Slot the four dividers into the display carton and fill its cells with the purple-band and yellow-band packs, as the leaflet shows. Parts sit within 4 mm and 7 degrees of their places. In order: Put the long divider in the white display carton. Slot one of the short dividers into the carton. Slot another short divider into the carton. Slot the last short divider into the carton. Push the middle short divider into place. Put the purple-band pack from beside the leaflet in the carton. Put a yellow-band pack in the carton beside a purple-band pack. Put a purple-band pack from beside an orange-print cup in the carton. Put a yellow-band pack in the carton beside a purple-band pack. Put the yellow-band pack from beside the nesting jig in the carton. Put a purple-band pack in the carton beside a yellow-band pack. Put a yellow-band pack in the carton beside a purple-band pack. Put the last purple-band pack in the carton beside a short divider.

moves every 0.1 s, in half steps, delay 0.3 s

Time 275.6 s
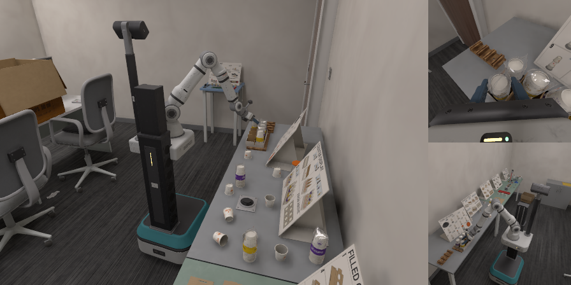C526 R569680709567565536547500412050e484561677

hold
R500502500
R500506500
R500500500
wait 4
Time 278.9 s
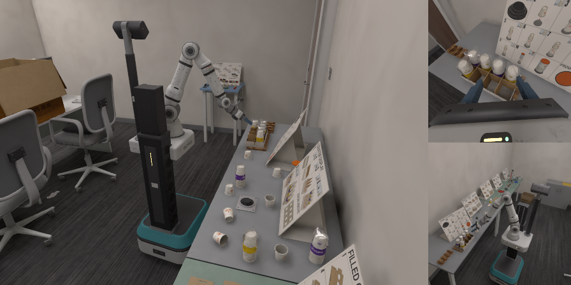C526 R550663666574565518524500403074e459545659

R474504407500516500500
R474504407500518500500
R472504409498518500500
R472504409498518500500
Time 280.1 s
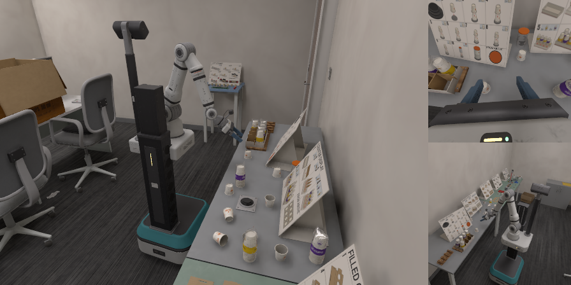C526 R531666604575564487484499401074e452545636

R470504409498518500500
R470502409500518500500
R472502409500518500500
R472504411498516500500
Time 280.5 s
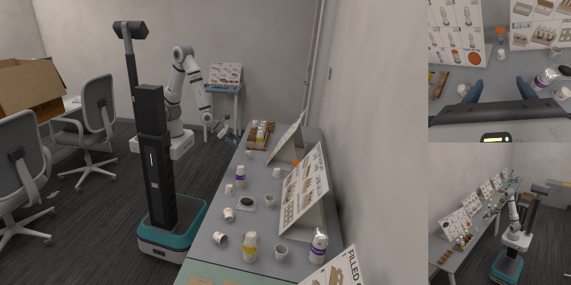C526 R525666586574564479473500404074e451546631

R474502417498516500500
R476502426500514500500
R483502446500512500500
R487502466
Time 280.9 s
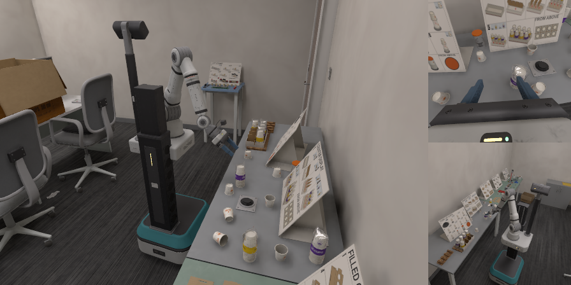C526 R519667567571564470461500408074e450549622

R494500484
R498498496500502500500
hold
hold
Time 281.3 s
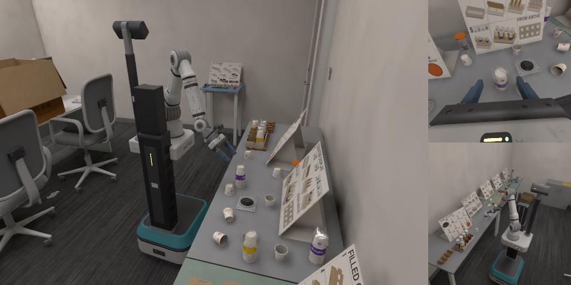C526 R515668554568564464454500411074e449551617

hold
hold
R510508498
R520520494
R534536485
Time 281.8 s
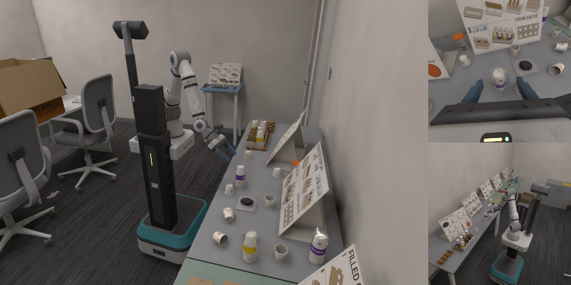C526 R515668554568564464453500412074e449551617

R542546481
R542546481
R534538485500500500483
R522524490
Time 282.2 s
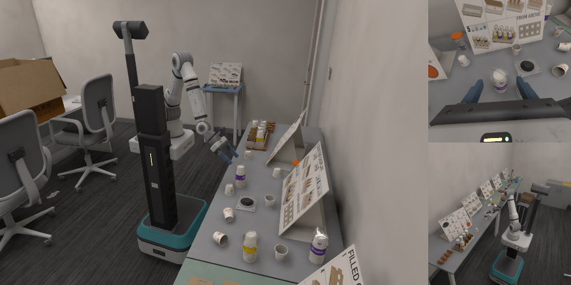C526 R519672552568564464453500412074e453554614

R512512494
R506504498
hold
hold
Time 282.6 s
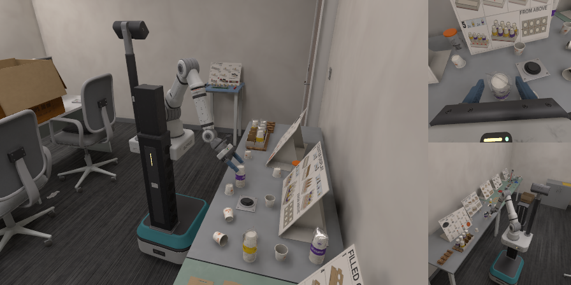C526 R526680549568564464453500412066e460561607

R500500500500500500485
hold
hold
hold
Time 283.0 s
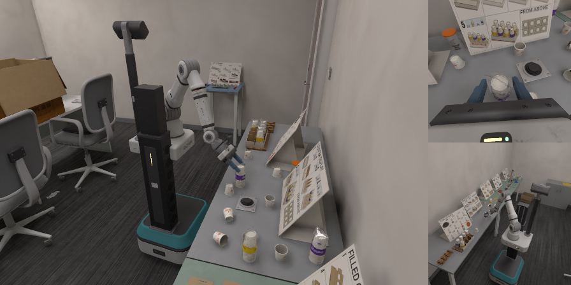C526 R527681548568564464453500412057e460562607

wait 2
R500486500
R500468502
R500444504
R500428510500498500500
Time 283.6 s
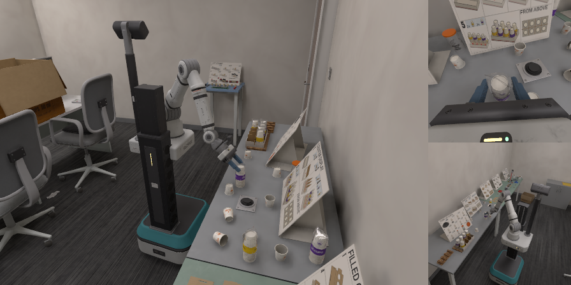C526 R527681548568564464453500412052e460562607

R505430526500494500500
R507444544500490500500
R511464564500486500500
R514482580500484500500
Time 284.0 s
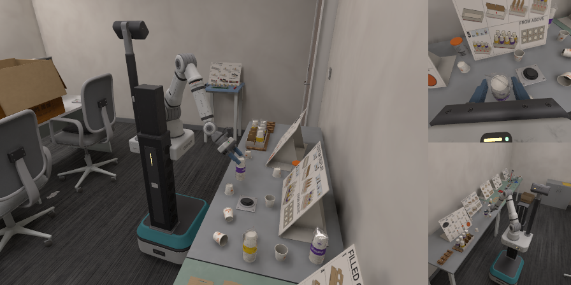C526 R527668550568564465454500411052e456556614

R514492590500482500500
R514496592500480500500
R514496592500480500500
R516496594502480500500
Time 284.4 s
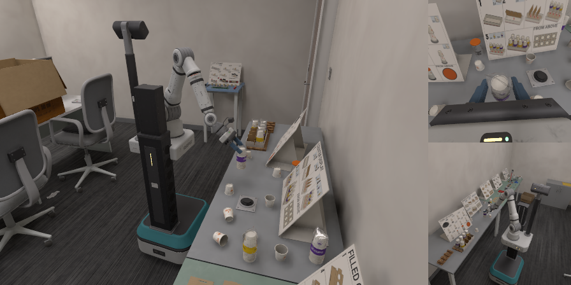C526 R530661567572564473465499406052e452548626

R516496594502480500500
R514496594500480500500
R514496592500482500500
R514496592500482500500
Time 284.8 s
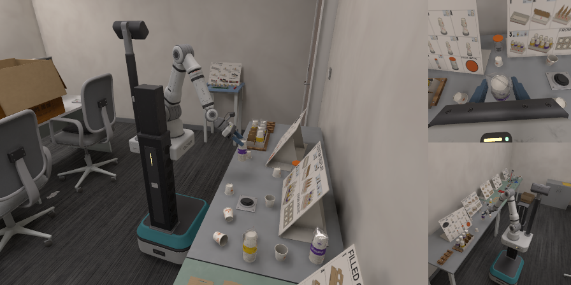C526 R533660588575564484479500402052e451546633

R514496594500480500500
R512496594502480500500
R512496592502480500500
R514496592500480500500
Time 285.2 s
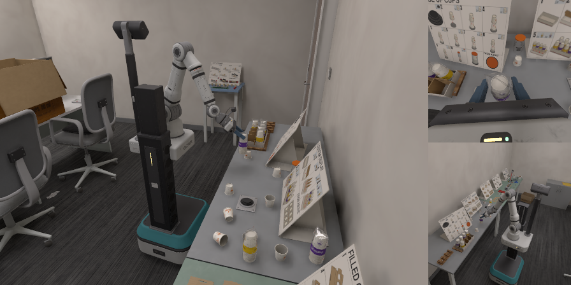C526 R536659608576564494493499400052e450543641

R514496594500480500500
R512496594502480500500
R512496592502480500500
R512496592500480500500
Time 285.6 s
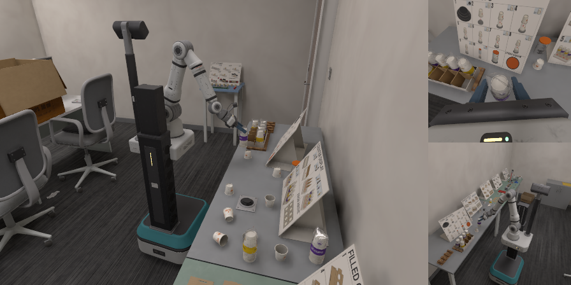C526 R539659625576564504506499400052e450542646

R512496594500480500500
R512494592502482500500
R512494592502482500500
R512494592500480500500
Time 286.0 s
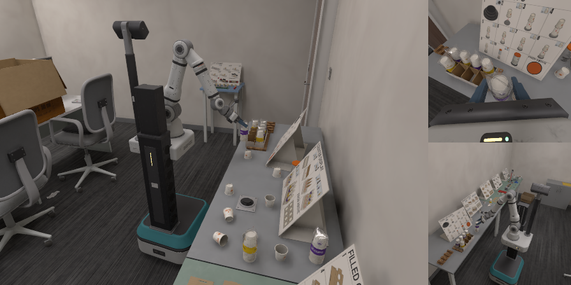C526 R542658648575565516522499402052e449541653

R512496594500480500500
R512496592502480500500
R512496584502482500500
R510496574500484500500
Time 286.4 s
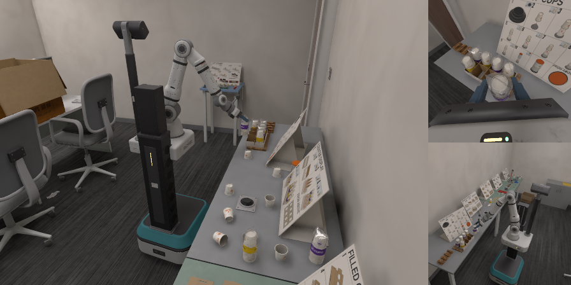C526 R545657668571565527535499406052e451541658

R505498554500488500500
R503498534
R502498516502496498500
hold
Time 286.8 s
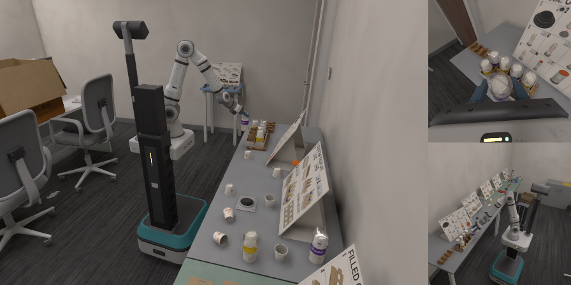C526 R547656684568565535546500411052e453542662

R500500498500500500500
hold
hold
R514500508
